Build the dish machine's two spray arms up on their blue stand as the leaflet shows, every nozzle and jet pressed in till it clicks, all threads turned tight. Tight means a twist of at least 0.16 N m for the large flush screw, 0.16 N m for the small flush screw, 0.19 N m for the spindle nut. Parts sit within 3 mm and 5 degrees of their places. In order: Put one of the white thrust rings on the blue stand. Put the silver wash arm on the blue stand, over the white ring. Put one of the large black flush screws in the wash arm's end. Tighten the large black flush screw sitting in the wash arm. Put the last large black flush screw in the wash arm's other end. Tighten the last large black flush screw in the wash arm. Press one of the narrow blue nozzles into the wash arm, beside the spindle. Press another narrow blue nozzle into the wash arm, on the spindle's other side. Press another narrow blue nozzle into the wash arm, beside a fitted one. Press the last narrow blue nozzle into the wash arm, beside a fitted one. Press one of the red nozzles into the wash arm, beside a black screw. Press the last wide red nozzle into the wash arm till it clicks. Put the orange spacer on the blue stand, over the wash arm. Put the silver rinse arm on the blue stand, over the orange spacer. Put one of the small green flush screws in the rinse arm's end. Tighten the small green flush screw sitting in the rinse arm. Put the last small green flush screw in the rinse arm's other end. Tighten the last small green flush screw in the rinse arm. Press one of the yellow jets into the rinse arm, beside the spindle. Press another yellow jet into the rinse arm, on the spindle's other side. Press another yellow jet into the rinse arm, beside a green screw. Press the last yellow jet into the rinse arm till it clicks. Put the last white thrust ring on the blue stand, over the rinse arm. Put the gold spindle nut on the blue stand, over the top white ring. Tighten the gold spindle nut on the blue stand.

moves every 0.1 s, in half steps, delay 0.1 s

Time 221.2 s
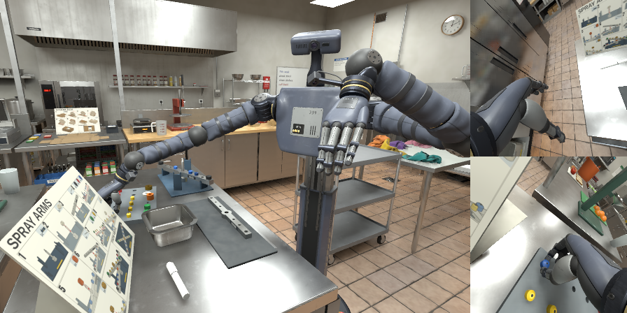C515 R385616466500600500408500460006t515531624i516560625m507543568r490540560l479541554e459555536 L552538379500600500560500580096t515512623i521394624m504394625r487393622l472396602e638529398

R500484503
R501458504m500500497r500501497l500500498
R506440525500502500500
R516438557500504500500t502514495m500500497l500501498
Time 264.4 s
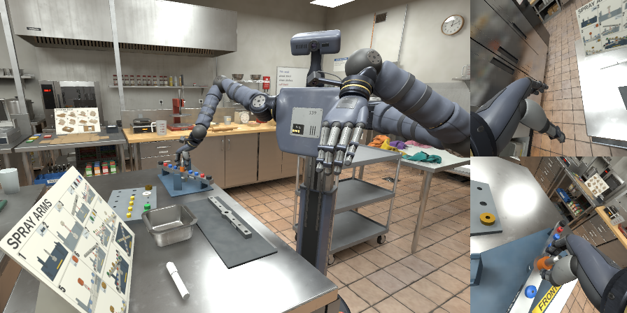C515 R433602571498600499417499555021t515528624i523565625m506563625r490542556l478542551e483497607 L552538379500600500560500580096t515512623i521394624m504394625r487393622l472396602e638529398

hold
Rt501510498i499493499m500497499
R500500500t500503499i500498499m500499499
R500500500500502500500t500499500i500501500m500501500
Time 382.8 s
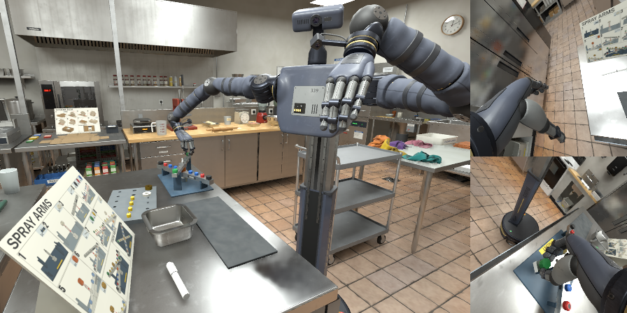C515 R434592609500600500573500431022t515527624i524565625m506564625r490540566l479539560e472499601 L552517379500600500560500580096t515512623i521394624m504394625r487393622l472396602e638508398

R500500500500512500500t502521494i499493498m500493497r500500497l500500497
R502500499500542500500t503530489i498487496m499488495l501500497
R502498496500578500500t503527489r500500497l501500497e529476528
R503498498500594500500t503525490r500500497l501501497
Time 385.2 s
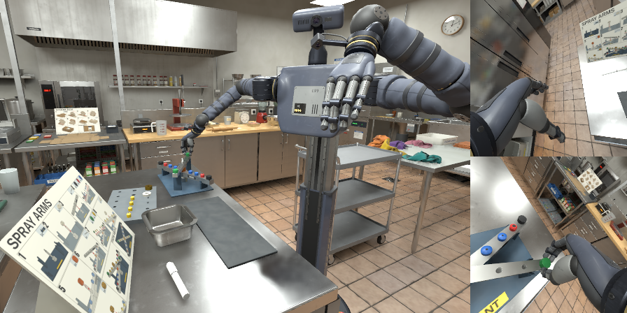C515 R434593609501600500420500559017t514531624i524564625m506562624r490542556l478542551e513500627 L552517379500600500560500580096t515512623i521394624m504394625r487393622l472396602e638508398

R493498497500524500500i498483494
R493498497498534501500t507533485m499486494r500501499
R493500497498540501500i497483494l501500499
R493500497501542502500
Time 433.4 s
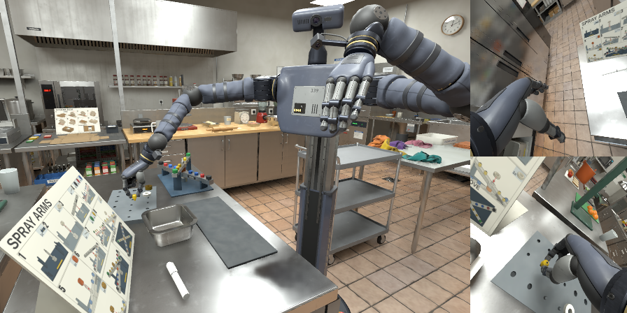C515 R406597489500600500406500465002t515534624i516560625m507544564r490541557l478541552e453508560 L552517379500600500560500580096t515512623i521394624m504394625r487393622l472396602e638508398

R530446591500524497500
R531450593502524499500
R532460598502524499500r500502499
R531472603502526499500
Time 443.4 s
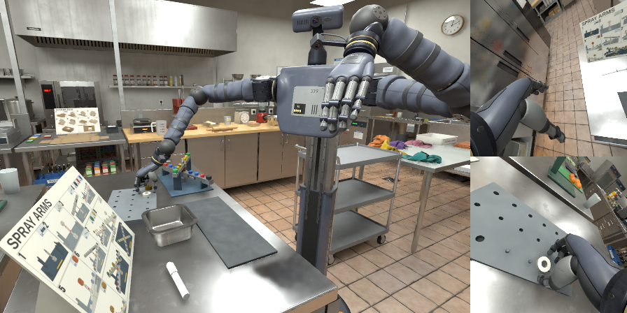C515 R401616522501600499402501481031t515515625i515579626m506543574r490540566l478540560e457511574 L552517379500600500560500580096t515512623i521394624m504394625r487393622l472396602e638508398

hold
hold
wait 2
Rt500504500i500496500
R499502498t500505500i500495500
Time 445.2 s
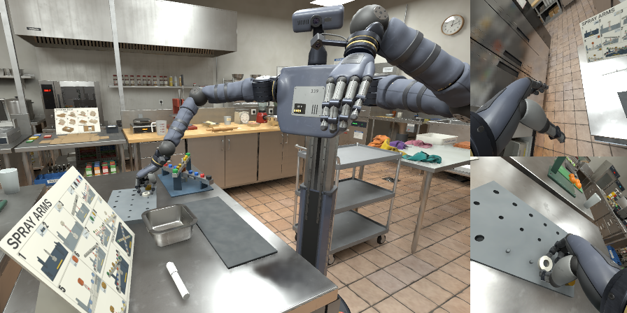C515 R401617521501600499402501481016t515526624i515569625m506543572r490540564l479540558e456512574 L552517379500600500560500580096t515512623i521394624m504394625r487393622l472396602e638508398

Rm500500497r500500497l501500498
Rm500500497l501500498
Rt502514497m500500497r500500497l500500498
Rm500500497r500500497l500500498
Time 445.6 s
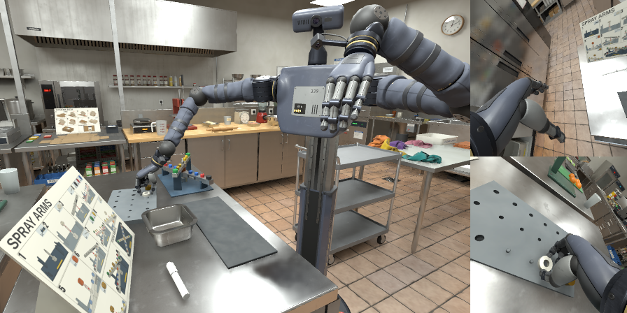C515 R401617521501600499402501481015t515526624i515569625m507543568r490540561l479540555e456512574 L552517379500600500560500580096t515512623i521394624m504394625r487393622l472396602e638508398

hold
R501498502m500500497r500501497l500501498
R501476502
R505454507500502500500
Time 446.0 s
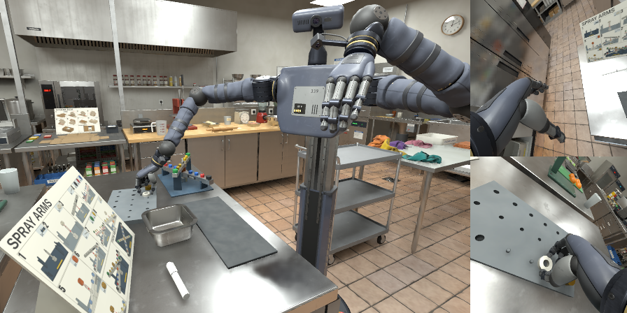C515 R401615521501600499402501481015t516526624i515569625m507544565r491540558l479540553e457511575 L552517379500600500560500580096t515512623i521394624m504394625r487393622l472396602e638508398

R518442529500508500500m500501498r499501499l500501498
R534440549500512500500
R546442563500514500500
R550448568500516500500r500502499
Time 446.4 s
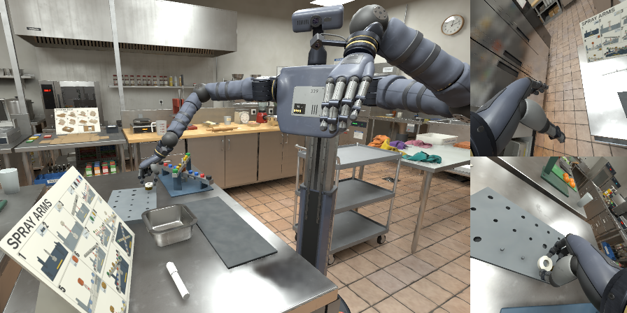C515 R407602531501600499401501489016t516526624i515569625m506544563r490541557l478541551e464506591 L552517379500600500560500580096t515512623i521394624m504394625r487393622l472396602e638508398

R551450569502516499500
R551448569502516499500
R549450570499516498500e576492571
R549450570499516498500e580496566
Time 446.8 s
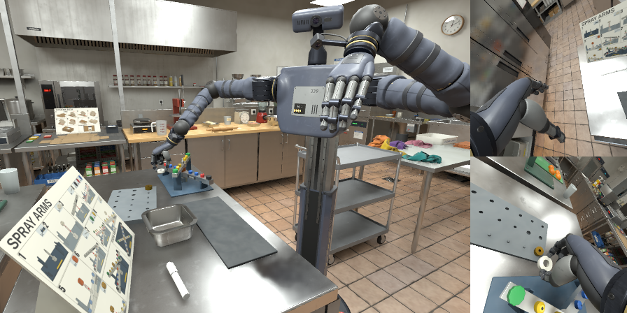C515 R418591547501600500400501501016t516526624i515569625m506544563r490543556l478541551e478503608 L552517379500600500560500580096t515512623i521394624m504394625r487393622l472396602e638508398

R552454571502518499500e581496560
R554460574502518499500
R554472574500516500500
R554482574500516500500
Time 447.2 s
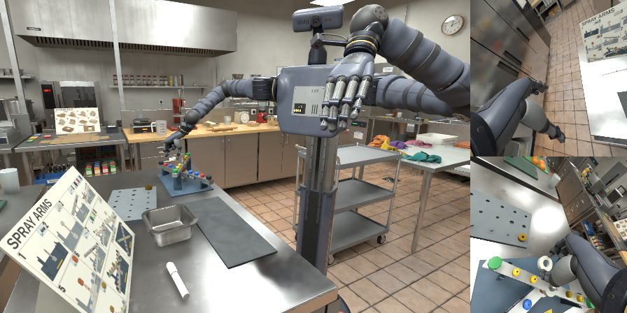C515 R429582563501600500401501514016t516526624i515569625m506545563r490543556l478541551e496501621 L552517379500600500560500580096t515512623i521394624m504394625r487393622l472396602e638508398

R547490564502516499500
R537498550500512497500e555496520
R521502527499506498500e530500508
hold
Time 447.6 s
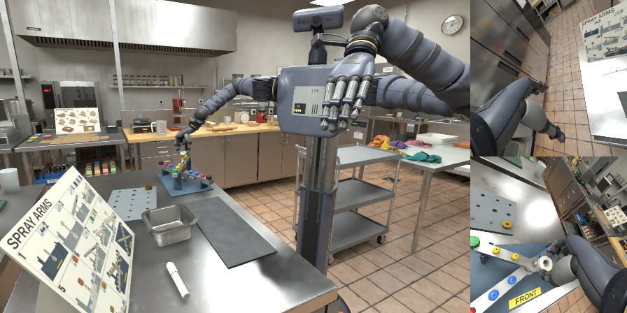C515 R436581574501600500403501523016t516526624i515569625m506544563r490543556l478541551e508499625 L552517379500600500560500580096t515512623i521394624m504394625r487393622l472396602e638508398

hold
hold
R500500500
hold
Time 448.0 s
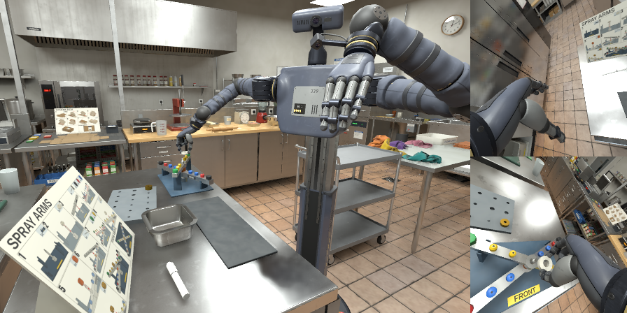C515 R436581574501600499403501523016t516526624i515569625m506545563r490543556l478541551e508499625 L552517379500600500560500580096t515512623i521394624m504394625r487393622l472396602e638508398

R499502498
R493508493
R486514488
R484516487
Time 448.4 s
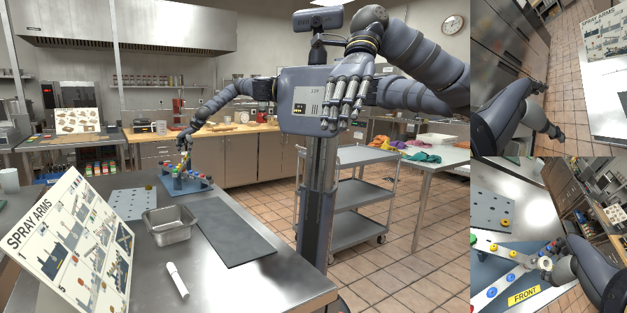C515 R435583573501600499403501523016t516526624i515569625m506544563r490543556l478541551e505500625 L552517379500600500560500580096t515512623i521394624m504394625r487393622l472396602e638508398

R488516489
R494518495
R498522497
R502524499
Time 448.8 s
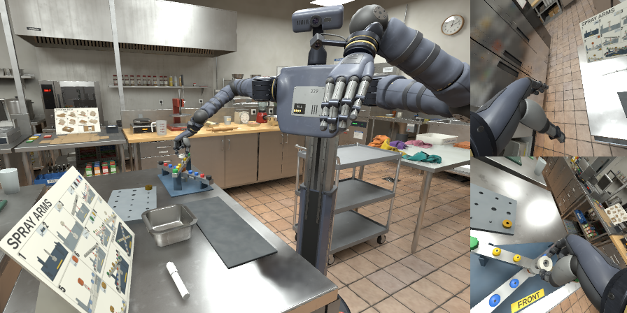C515 R433586571501600500403501523016t516526624i515569625m506545563r490543556l478541551e501501623 L552517379500600500560500580096t515512623i521394624m504394625r487393622l472396602e638508398

R502522499
R500522500
R500520500
R500514500
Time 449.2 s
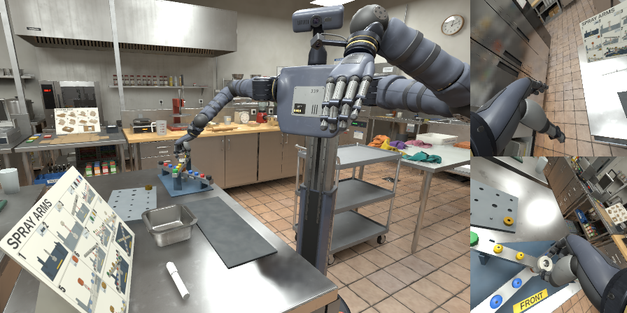C515 R433591571501600499403501523016t516526624i515569625m506544563r490543556l478541551e499502622 L552517379500600500560500580096t515512623i521394624m504394625r487393622l472396602e638508398

R500508500
R500504500
hold
hold
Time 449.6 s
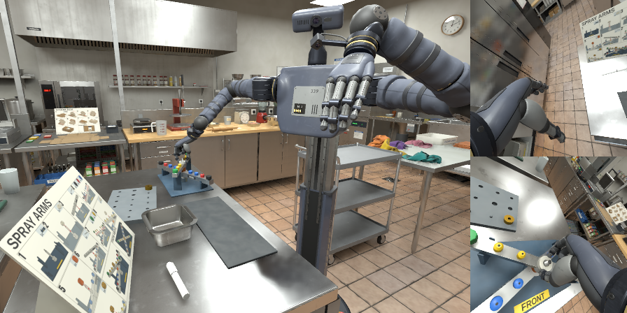C515 R433593571501600499403501523016t516526624i515569625m506544563r490543556l478541551e498503622 L552517379500600500560500580096t515512623i521394624m504394625r487393622l472396602e638508398

R500500500500502500500t501511498i502489498
R500500500500504500500t500504499i500496499
Rt500499500i500501500
R502500499500502500500t500498500i500502500
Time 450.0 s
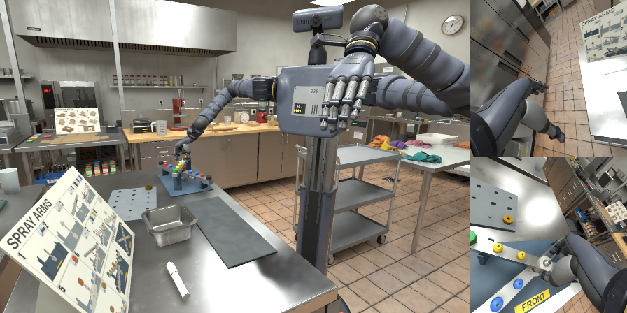C515 R433593571501600499403501525017t515525624i515570625m506545563r490543556l478541551e498503621 L552517379500600500560500580096t515512623i521394624m504394625r487393622l472396602e638508398

R500500500500504500500t500497500i500503500
R500496500t500496500i500504500
R501474502t500492500i500508500m500499505r500498504l500500503e515498507
R501452502500498500500i500506500m500498507r500499504l500499503e525492512
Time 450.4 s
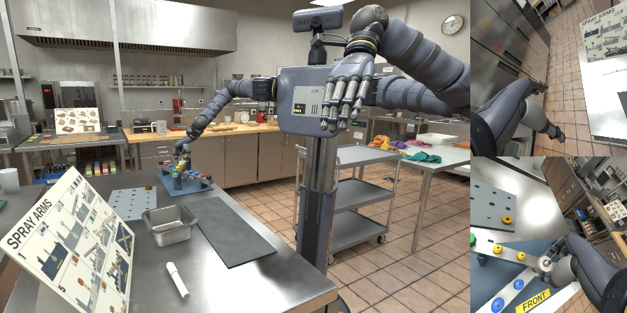C515 R433589571501600499404501526026t515519624i515577625m507544565r490542558l478541552e499503622 L552517379500600500560500580096t515512623i521394624m504394625r487393622l472396602e638508398

R500438500500494500500m500498508r500498507l501498506e528486512 Le500498500
R500438500m500500506l500499503
R500460500m500501504r500500504
R500486500500498500500m500501503r500500502l500500502
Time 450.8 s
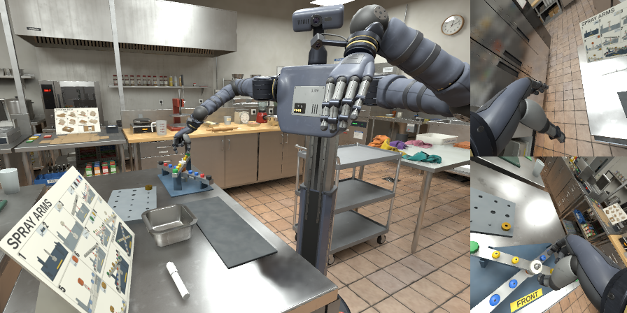C515 R433579571501600499403501524030t515516624i515579625m506543573r490541564l478540556e504500624 L552517379500600500560500580096t515512623i521394624m504394625r487393622l472396602e638508398

Rr500500502
hold
Rr500500502l500500502
hold
Rt500499500i500501500m500500501
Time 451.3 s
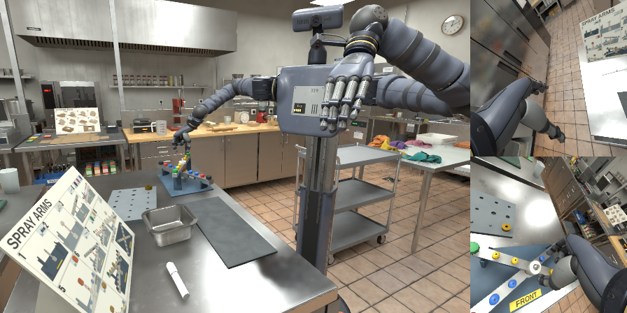C515 R433579571501600499403501523030t515516624i515579625m506543574r490541566l478540559e505500624 L552517379500600500560500580096t515512623i521394624m504394625r487393622l472396602e638508398

Rt500493501i502508501m499501512
Rt500484501i504514501m498510532l501500500
Rt500477499i505522499m499538547
Rt500479498i506520498m500560539
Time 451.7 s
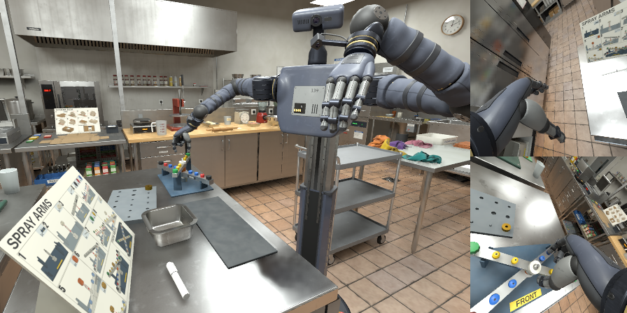C515 R433579571501600499403501523047t515505626i517589627m505546596r490541566l479540559e505500624 L552517379500600500560500580096t515512623i521394624m504394625r487393622l472396602e638508398

R500500500i505513498m501546520l500499500
Rm502528503
Ri502501500m501512499
hold
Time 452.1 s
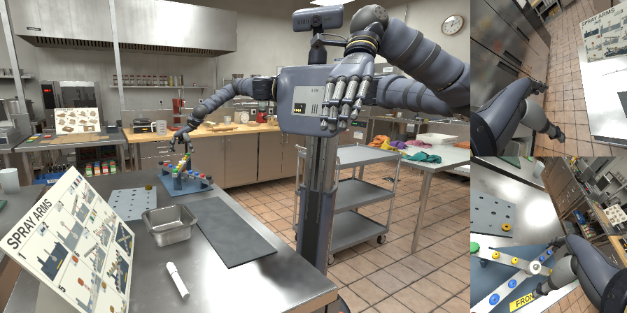C515 R433579571501600499403501523096t515488623i523606624m506600626r490541566l479539559e504500624 L552517379500600500560500580096t515512623i521394624m504394625r487393622l472396602e638508398

hold
R481500484500496500500t500510501i500494501m500493500
R462502466500490500500t500516501i500488501m500488500
R444508451500486500500t500515501i500489500m500488500
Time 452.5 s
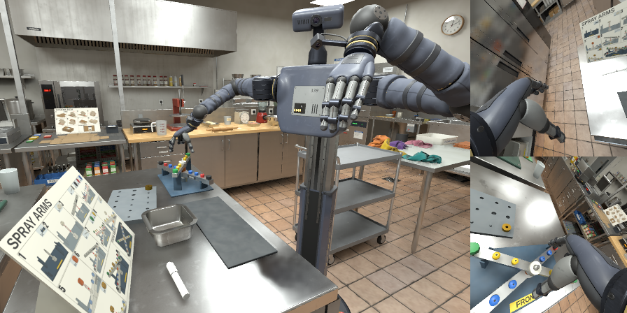C515 R430579568501600499402501520088t515497624i524599627m506600625r490541566l479539559e500500622 L553517379500600500560500580096t515512623i521394624m504394625r487393622l472396602e638508398

R435516443500484500500t500512500m500488500
R432528438500482500500t500513500i500493499m500488500e421514457
R433538442500482500500t500513500i500488500m500488500e422514452
R435544443501484502500t500506500i500487500m500488500e427510444
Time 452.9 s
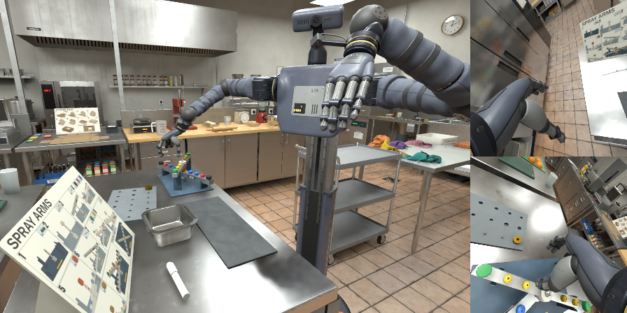C515 R415585554502600500400502507058t515513624i524587625m506585625r490541566l479539559e483503612 L552517379500600500560500580096t515512623i521394624m504394625r487393622l472396602e638508398

R438550443500484503500t500503500i500489500m500495500
R444558449498486501500t500502500i500495500m500495500
R454564459500488500500i500497500m500497500
R472566478501492502500t500501500m500498500
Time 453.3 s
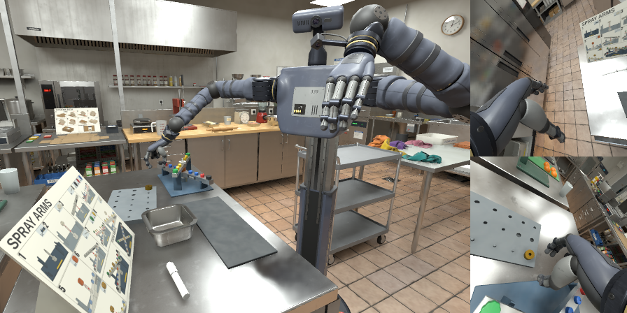C515 R405596544502600500400502497047t515516624i524577625m506578626r490541566l479539559e469505598 L552517379500600500560500580096t515512623i521394624m504394625r487393622l472396602e638508398

R490558492t500505499i500496499m500496499r500500498l500500499
R500534500t500502500i500499500m500498500r500499500l501500500
Rt500507499i500497500m500496499r500500498l500501499
Rt500499500i500501500m500501500r500500501l500500501
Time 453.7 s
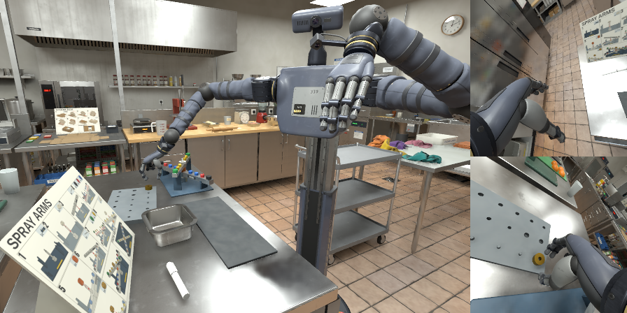C515 R402606542501600500400501495040t515520624i524575625m506574625r490540566l479539559e465506592 L552517379500600500560500580096t515512623i521394624m504394625r487393622l472396602e638508398

Ri500501500
R499502498
R488512496
R478522493e479502470
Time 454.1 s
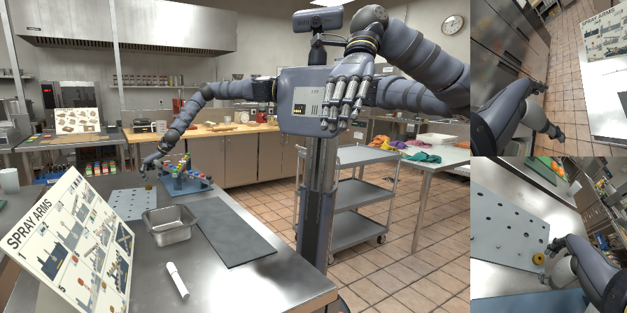C515 R401607541501600500400501495042t515519624i524576625m506575625r490540566l478539560e464507591 L552517379500600500560500580096t515512623i521394624m504394625r487393622l472396602e638508398

R477530492
R480534492
R490536497500500500500
R497528500
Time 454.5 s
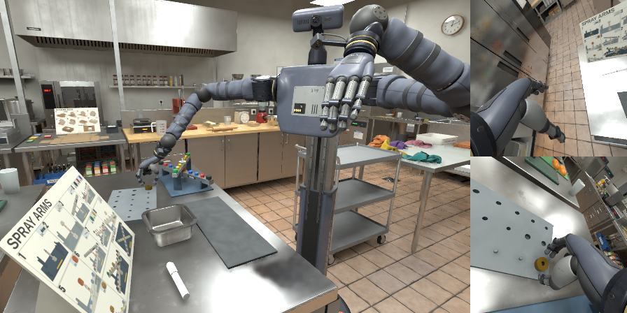C515 R397613540501600500400501495042t515519624i524576625m506575625r490540566l478539560e460509583 L552517379500600500560500580096t515512623i521394624m504394625r487393622l472396602e638508398

R501514502
hold
hold
hold
